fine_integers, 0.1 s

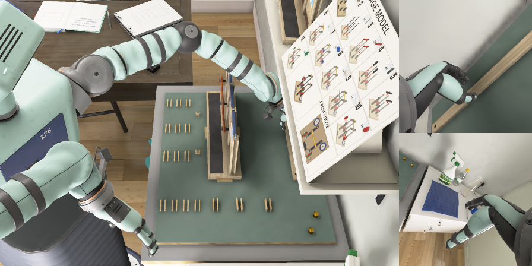R 430 -54 347, 0 0 -100, 100 0 0, 81, tips 13 -10 103, 18 89 104, 3 90 105. L 512 643 47, 1 1 -100, -86 -52 -2, 30, tips 12 -18 104, 17 -60 105, 4 -61 105. Base. Camera 746 -316 1106, -34 56 -76, 85 53 0
43020,-5428,34742,22193,22182,19,8060,1260,-1033,10330,1784,8897,10428,338,8962,10529,51213,64311,4668,-27206,15375,-109,3016,1238,-1792,10443,1746,-6030,10506,364,-6106,10498,0,0,0

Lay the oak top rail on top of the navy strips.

43033,-5423,34734,22194,22184,15,8060,1258,-1031,10331,1785,8896,10429,337,8961,10529,51235,64380,3554,-27203,15374,-102,3083,1247,-1740,10449,1743,-6059,10510,320,-6114,10509,14,-14,-1
